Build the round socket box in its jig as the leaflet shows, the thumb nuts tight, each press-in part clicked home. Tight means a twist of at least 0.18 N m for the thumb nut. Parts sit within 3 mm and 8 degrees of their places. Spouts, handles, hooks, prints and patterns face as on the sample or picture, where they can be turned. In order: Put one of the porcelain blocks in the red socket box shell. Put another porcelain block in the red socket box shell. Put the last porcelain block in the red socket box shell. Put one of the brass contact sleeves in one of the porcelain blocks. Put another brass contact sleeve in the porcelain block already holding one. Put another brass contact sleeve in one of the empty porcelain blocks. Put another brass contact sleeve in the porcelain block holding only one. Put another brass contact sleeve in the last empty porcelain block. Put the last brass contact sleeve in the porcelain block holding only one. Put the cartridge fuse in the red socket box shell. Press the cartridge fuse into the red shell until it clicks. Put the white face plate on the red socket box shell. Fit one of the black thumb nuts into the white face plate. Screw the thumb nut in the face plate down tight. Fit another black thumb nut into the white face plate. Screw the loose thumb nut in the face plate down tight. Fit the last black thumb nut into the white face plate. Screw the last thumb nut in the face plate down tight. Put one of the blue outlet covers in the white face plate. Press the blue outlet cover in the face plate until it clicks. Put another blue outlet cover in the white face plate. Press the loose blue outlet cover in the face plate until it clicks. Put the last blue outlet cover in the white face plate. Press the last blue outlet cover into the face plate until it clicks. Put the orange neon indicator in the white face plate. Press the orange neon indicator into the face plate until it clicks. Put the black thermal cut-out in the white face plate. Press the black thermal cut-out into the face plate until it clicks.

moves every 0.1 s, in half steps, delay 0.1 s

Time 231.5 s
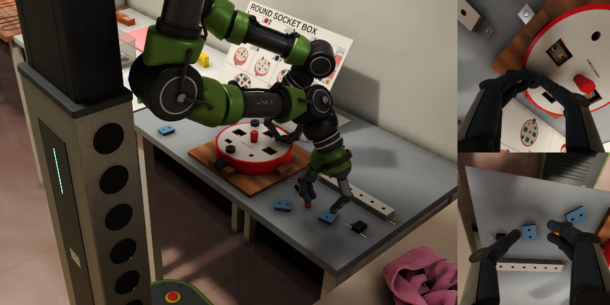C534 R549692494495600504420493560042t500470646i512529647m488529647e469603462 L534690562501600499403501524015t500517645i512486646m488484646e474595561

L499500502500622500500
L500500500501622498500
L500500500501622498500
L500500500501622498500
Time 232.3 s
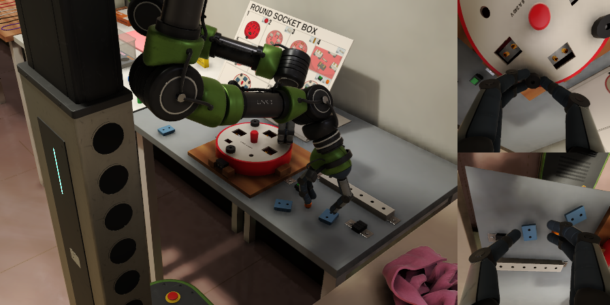C534 R549692495495600504420493560042t500470646i512529647m488529647e469603462 L534690562499600500519501598015t500517645i512486646m488484646e452604559

L499500497499616497500t500489496i500507498m500507498
L501500498499588496500t500496498i500502499m500503499
Lt500501500i500499500m500499500
L499500497499480497500t500502500i500498500m500498500
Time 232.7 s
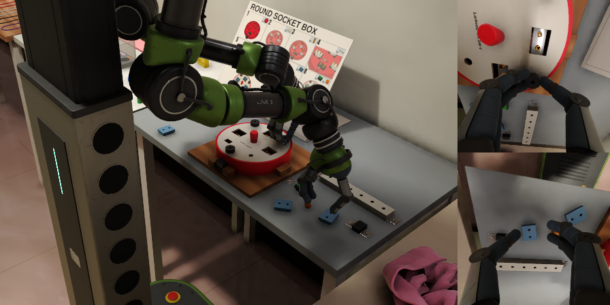C534 R549691495495600504420493560042t500470646i512529647m488529647e469603462 L534690562499600500580501560016t500518645i512485646m488483646e439607562

L499500497499422497500t500503500i500497500m500497500
L499500497499386497500t500504500i500496500m500496500
L500498500501374498500t500505500i500494500m500496500
L500496500500372500500t500503500
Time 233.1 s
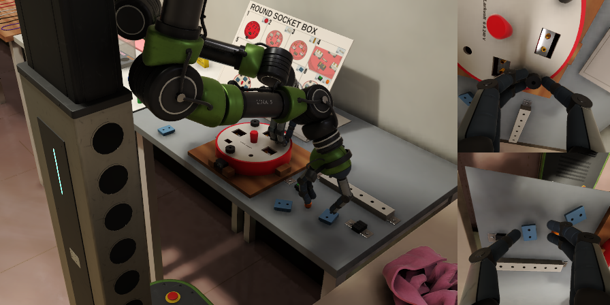C534 R549691495495600504420493560042t500470646i512529647m488529647e469603462 L534690562500600499553501585023t500521645i512482646m488481646e444606561

L500496500500372500500i500496500m500498500
L498498499500372500500
L498498499499372502500
L498498499499374502500
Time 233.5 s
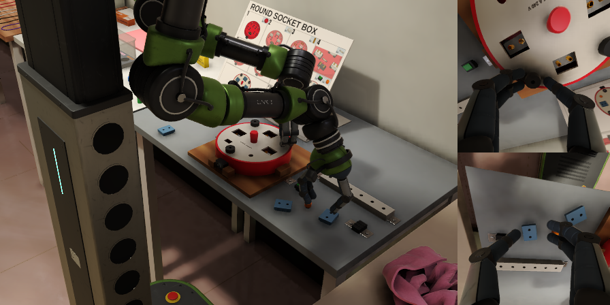C534 R549692494495600504420493560042t500470646i512529647m488529647e469603462 L534690562501600500466501594030t500524645i512477646m488478646e463600558

L498496499499374502500
L498496499499374502500
L498498499499372502500
L496498501499372502500
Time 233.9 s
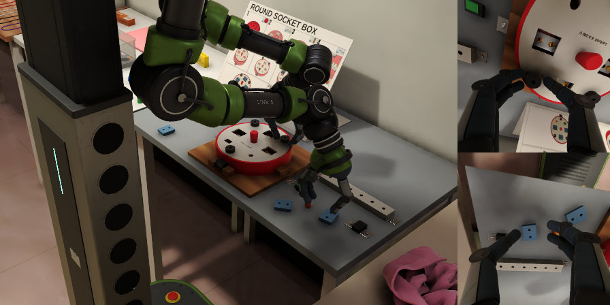C534 R549692495495600504420493560042t500470646i512529647m488529647e469603462 L534690562501600500414501550030t500524645i512477646m488477646e472596560

L496498501500372500500
L497498501500374500500
L498498499498374499500
L498498499498372499500
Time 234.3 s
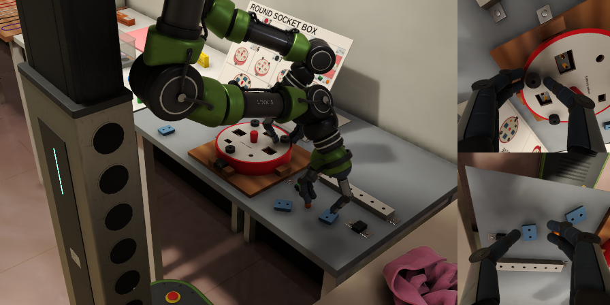C534 R549692495495600505420493560042t500470646i512529647m488529647e469603462 L534690561500600501404501473030t500524645i512477646m488477646e474595564

L498498499498372499500
L498500499498372499500
L496500499498374499500
L496498499498374499500
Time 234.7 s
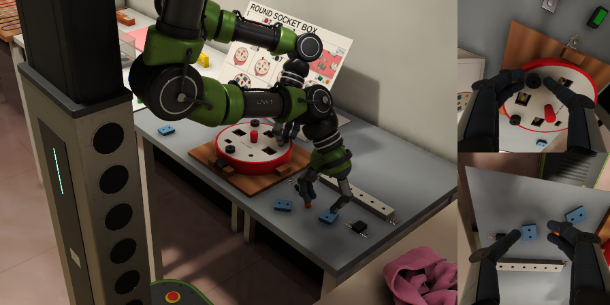C534 R549692495495600504420493560042t500470646i512529647m488529647e468603462 L535690561500600501453501412030t500524645i512477646m488477646e464600568

L496498499498380499500t500496500i500503500m500503500
L498498499498408499500t500495500i500504500m500504500
L498498499500444500500t500495500
L500498500501476498500t500495500i500504500m500504500
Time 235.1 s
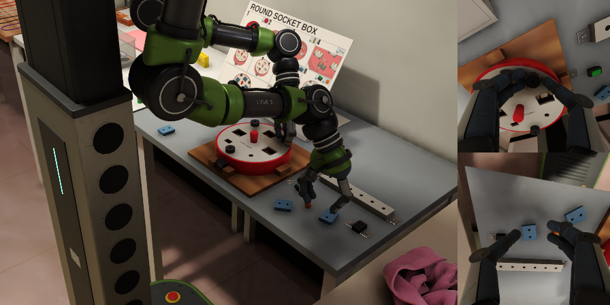C534 R549691495495600504420493560042t500470646i512529647m488529647e469603462 L534690561500600500524500403025t500522645i512479646m488479646e450605567

L498500499t500495500i500504500m500504500
Lt500500499i500504500m500504500
Lt500501499i500504500m500499500
L497500501500500500500t500496499i500501500m500502500
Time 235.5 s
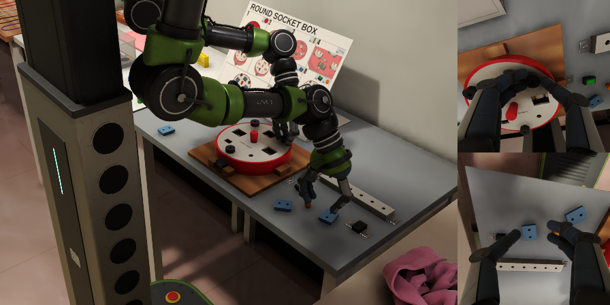C534 R549692495495600504420493560042t500470646i512529647m488529647e469603462 L535690561500600500534500406019t500519645i512483647m488483647e448605567

L498500499500508500500t500489497i500505498m500506498
L498500499500544500500t500487496i500506497m500508497
L497500501502586501500t500490497i500505498m500506498
L497500501500616500500t500489497i500507498m500507498
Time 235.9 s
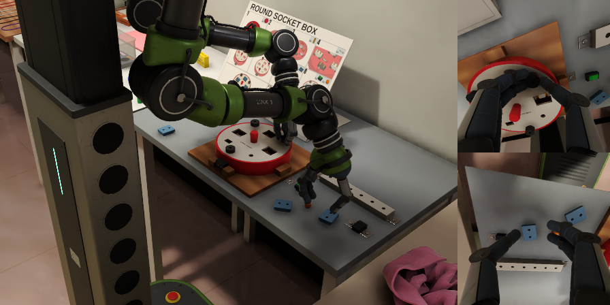C534 R549691495495600504420493560042t500470646i512529647m488529647e469603462 L534690561500600500519500402016t500517645i512483646m488484646e449605567

L497498501500626500500t500488495i500508497m500508497
L496498501499628502500t500487495i500509497m500509497
L497498501499628502500t500485494i500511496m500510496
L498498499501628503500t500486494
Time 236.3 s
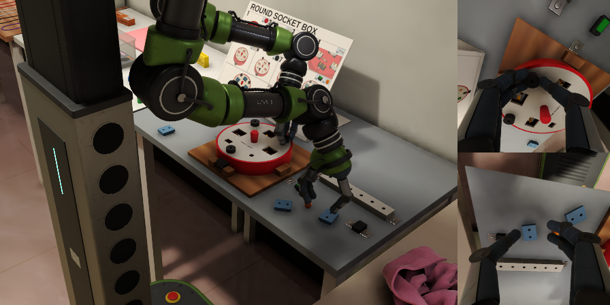C534 R549692495495600504420493560042t500470646i512529647m488529647e469603462 L534690562501600500445501417016t500516645i512483646m488483646e463600568

L498498499501628503500
L498498499502628501500
L498498499500630500500
L498498499500630500500
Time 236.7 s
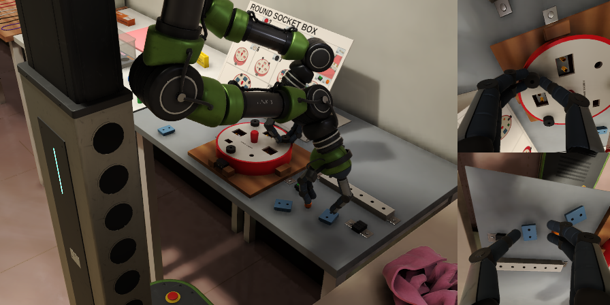C534 R549692495495600504420493560042t500470646i512529647m488529647e469603462 L534690562501600500402501481015t500516645i512483646m488483646e474595565

L498498499502630501500
L498498499502628501500
L498498499502628501500
L497498501502628501500
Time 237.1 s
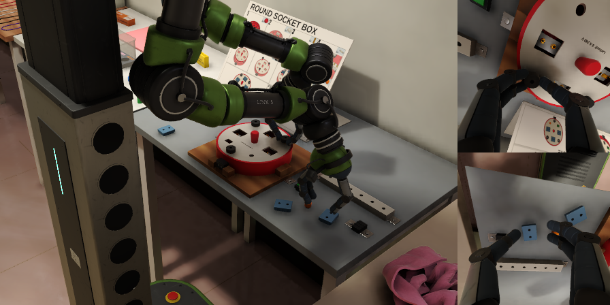C534 R549692494495600504420493560042t500470646i512529647m488529647e469603462 L534690562500600499418501558015t500516645i512483646m488483646e472596560

L497498501503628499500
L497498501503628499500
L498498499503630499500
L498498499501630498500
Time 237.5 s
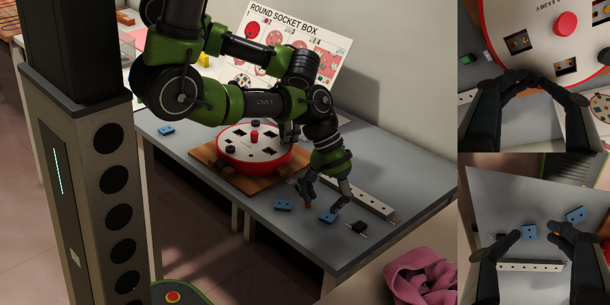C534 R549692494495600505420493560042t500470646i512529647m488529647e469603462 L534690562499600499484501599015t500516645i512483646m488483646e460601558

L498498499501630498500
L497498501501628498500
L497498501501622496500t500490496i500508497m500508497
L497498501501592496500t500497499i500503499m500503499
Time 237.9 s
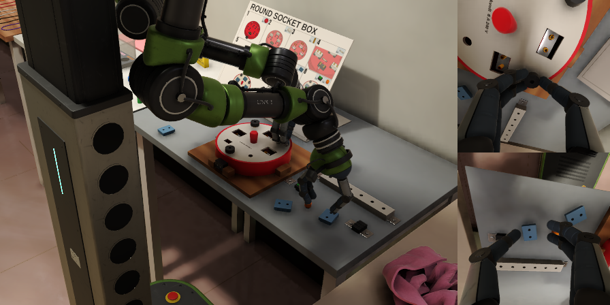C534 R549692495495600504420493560042t500470646i512529647m488529647e469603462 L535690562498600500560501580015t500516645i512483646m488483646e446606560

Lt500501500i500499500m500499500
L498498499499480497500t500502500i500498500m500498500
L498500499498422499500t500503500i500497500m500497500
L498500499500388500500t500503500i500496500m500496500
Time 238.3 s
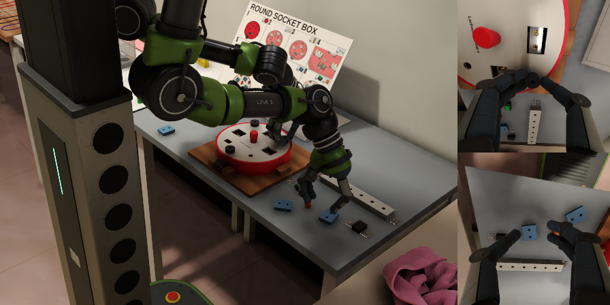C534 R549691495495600504420493560042t500470646i512529647m488529647e469603462 L535690562499600500574501568020t500519645i512482646m488481646e440607562

L497498501503376499500m500497500
L498496499503372499500t500502500
L498498499500372500500t500502500i500498500m500499500
L498498499500372500500t500502500m500499500
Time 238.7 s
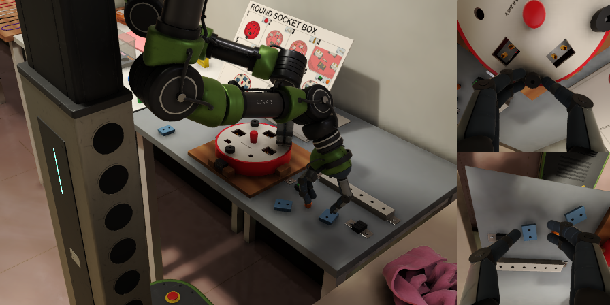C534 R549692495495600504420493560042t500470646i512529647m488529647e469603462 L534690562501600500506500600026t500522645i512478646m488478646e452604559

L497498501499372502500t500502500
L497496501499372502500
L498498499499374502500
L496498499499374502500
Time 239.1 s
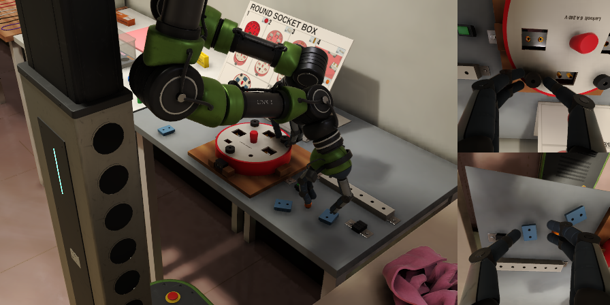C534 R549692495495600504420493560042t500470646i512529647m488529647e469603462 L534690562501600500432501573029t500524645i512477646m488477646e466598558

L496498499499374502500
L496498501499372502500
L497496501500372500500
L497498501500372500500
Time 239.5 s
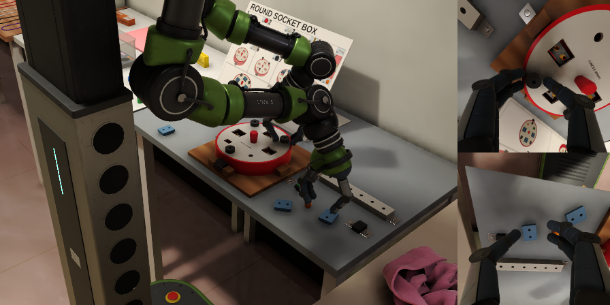C534 R549692494495600505420493560042t500470646i512529647m488529647e469603462 L534690561500600500400500502029t500524645i512477646m488477646e475594562

L498498499500374500500
L498498499498374499500
L498498499498372499500
L496500499498372499500
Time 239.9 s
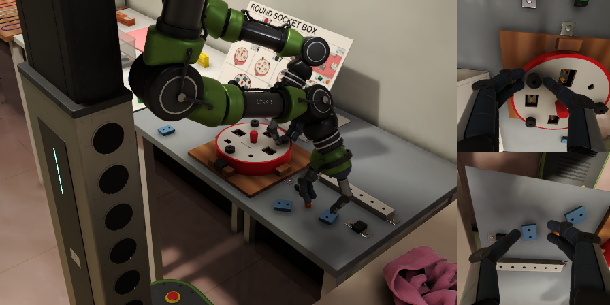C534 R549692495495600505420493560042t500470646i512529647m488529647e468603462 L535690561500600501428501430029t500524645i512477646m488477646e470597567

L496500499498372499500
L498498499498374499500
L498498499498380499500t500497500i500503500m500503500
L498498499498410499500t500496500i500504500m500504500
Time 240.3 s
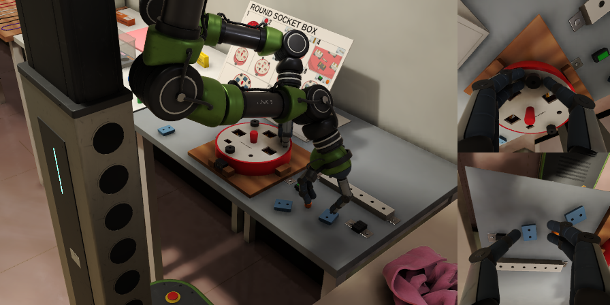C534 R549691495495600504420493560042t500470646i512529647m488529647e468603462 L535690561500600500500500400029t500524645i512477646m488477646e457603568

Lt500496500
L498500499501520498500t500496500i500504500m500504500
L497500501503578499500t500496500i500504500m500504500
L497500501502614501500t500501500i500504500m500504500
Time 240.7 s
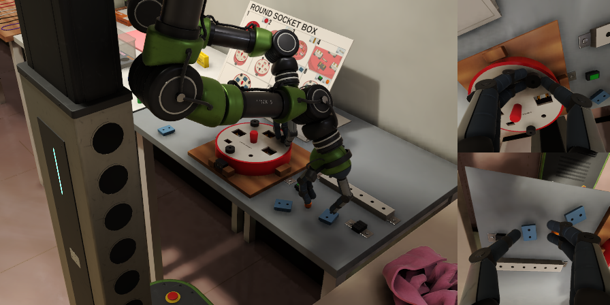C534 R549691495495600504420493560042t500470646i512529647m488529647e469603462 L534690561500600500518500402021t500520645i512482646m488482646e450605567

L497498501500626500500i500504500m500504500
L496498501499628502500i500504500m500499500
L496498499499628502500i500504500
L496498499499628502500i500499500m500500501
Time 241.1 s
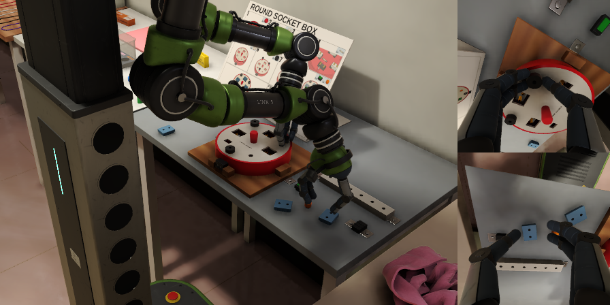C534 R549692495495600504420493560042t500470646i512529647m488529647e469603462 L535690562501600500444501417020t500522646i512485647m488484646e463600568

L496498499499626502500t500494498i500503499m500504499
L496498499500626500500t500490497i500506498m500508498
L496498499502626501500t500489497i500509497m500508497
L497496501502628501500t500491497
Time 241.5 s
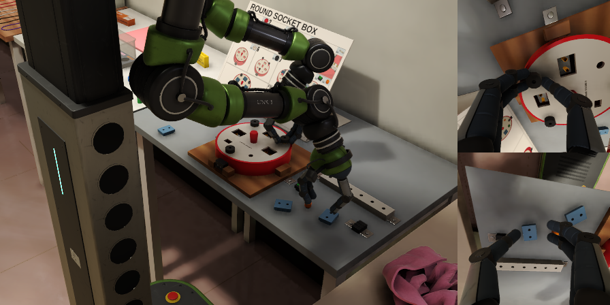C534 R549692495495600504420493560042t500470646i512529647m488529647e469603462 L534690562501600500402501482017t500519645i512485647m488486646e474595565

L497496501502628501500t500490497i500510496m500508497
L497498501500628500500
L497498501500628500500
L497496501502628501500
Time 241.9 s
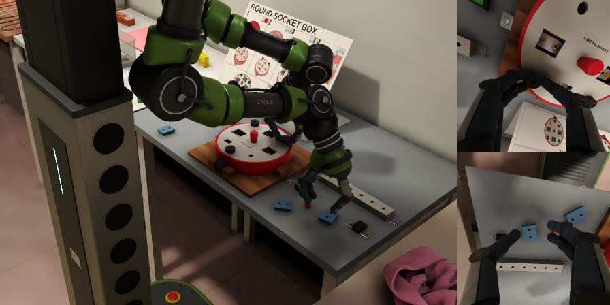C534 R549692494495600504420493560042t500470646i512529647m488529647e469603462 L534690562501600499419501558016t500519645i512485646m488486646e472596560

L497496501502626501500t500489496i500511496m500509497
L498498499502626501500t500491496i500510496m500508497
L497498501501628498500t500489496i500511496m500509497
L497498501501628498500t500488495i500512495m500510496
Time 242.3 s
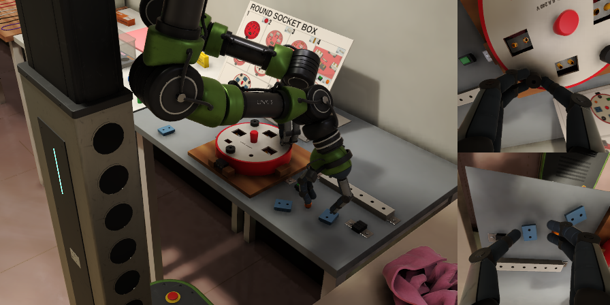C534 R549692494495600505420493560042t500470646i512529647m488529647e469603462 L535690562499600499485501599016t500519645i512485646m488486646e460601558

L497496501501628498500t500487495
L498496499501626498500
L498498499501620498500t500490497i500509497m500508497
L498498499501590498500t500497499i500503499m500503499
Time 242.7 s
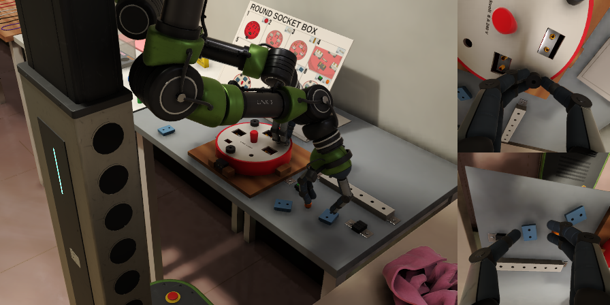C534 R549692495495600504420493560042t500470646i512529647m488529647e469603462 L535690562499600500561501580016t500519644i512485646m488486646e445606560

L500496500501554496500t500501500i500499500m500499500
L500496500499524497500t500502500i500498500m500498500
Lt500503500i500497500m500497500
Lt500504500i500497500m500496500
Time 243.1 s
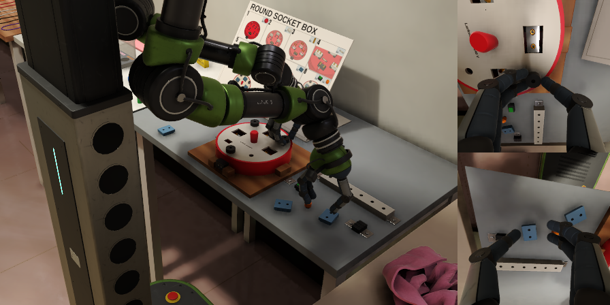C534 R549691495495600504420493560042t500470646i512529647m488529647e469603462 L535690562500600501584500555020t500521645i512482647m488484647e439607562

Lt500502500
Lt500499500m500498500
Lt500499500i500497500m500496500
Lt500501501
L496500501500476500500i500497500
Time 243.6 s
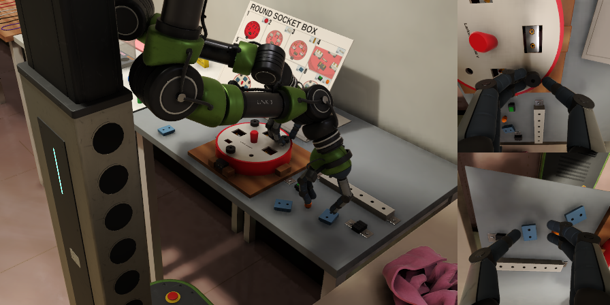C534 R549692495495600504420493560042t500470646i512529647m488529647e469603462 L535690562500600500584500555025t500522645i512480647m488480647e439607562

L496500501500434500500
L496500499500398500500
L500498500500378500500
L500498500502372501500
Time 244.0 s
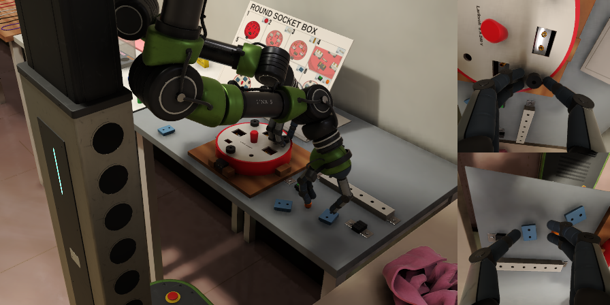C534 R549691495495600504420493560042t500470646i512529647m488529647e469603462 L534690562500600499561501579029t500524646i512477647m488477647e443606561

L500498500502372501500
L498498499502372501500
L496498501499372502500
L496498501499372502500
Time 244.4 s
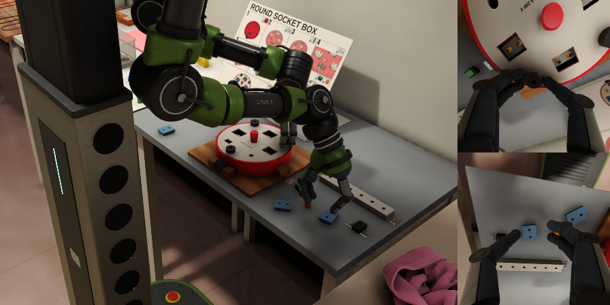C534 R549692494495600504420493560042t500470646i512529647m488529647e469603462 L534690562501600500486500599030t500524646i512477647m488477647e458602558

L496498501499374502500
L498498499499374502500
L498498499499374502500
L498496499500372500500
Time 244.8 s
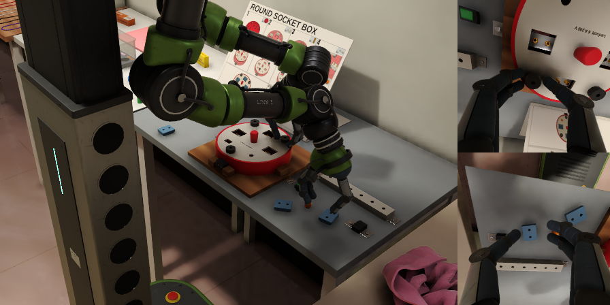C534 R549692495495600504420493560042t500470646i512529647m488529647e469603462 L534690562500600500419500559030t500524646i512477647m488477647e471596559

L497498501500372500500
L496498501500372500500
L496498501498374499500
L496498499498374499500
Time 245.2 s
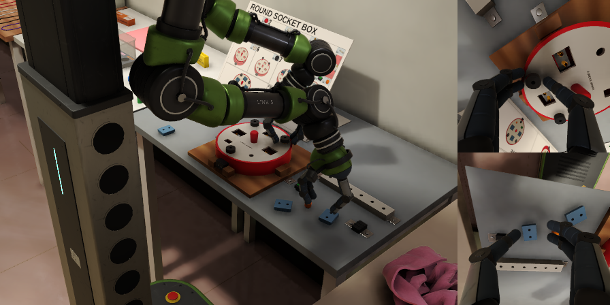C534 R549692495495600505420493560042t500470646i512529647m488529647e469603462 L534690561501600501404501473030t500524646i512477647m488477647e473595565

L498498499498374499500
L498498499497372501500
L498500499498372499500
L496500499498372499500
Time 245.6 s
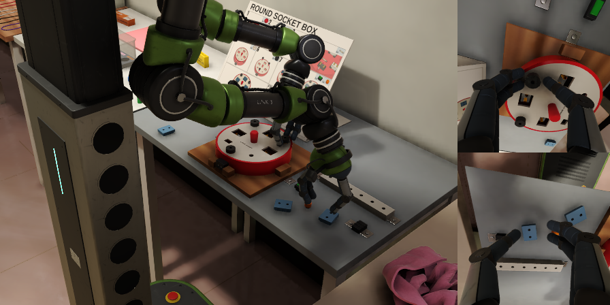C534 R549692495495600505420493560042t500470646i512529647m488529647e468603462 L535690561500600501444501417030t500524646i512477647m488477647e466599568

L496500499500372500500
L498498499498392499500t500494500i500506500m500505500
L498498499498428499500
L498498499501488498500t500494500i500506500m500505500
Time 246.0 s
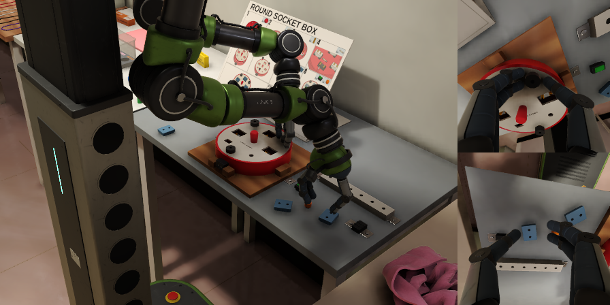C534 R549691495495600504420493560042t500470646i512529647m488529647e469603462 L534690561499600500518500402028t500523646i512478647m488478647e451604567

L498500499501552498500t500494500i500506500m500505500
L498500499501600498500t500499499i500501499m500505500
L497500501500622500500t500498499i500503499m500501500
L497498501500628500500t500492497i500506497m500504498
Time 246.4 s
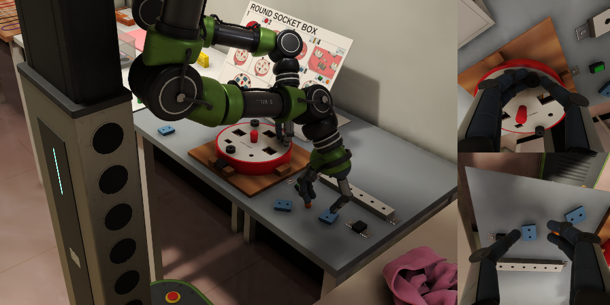C534 R549691495495600504420493560042t500470646i512529647m488529647e469603462 L534690561501600500501500400018t500518646i512482648m488483647e454603568

L498498499499628502500t500486495i500510497m500508497
L496498499501628503500t500483493i500512496m500510496
L498498499501628503500m500510496
L498496499501630503500i500512496
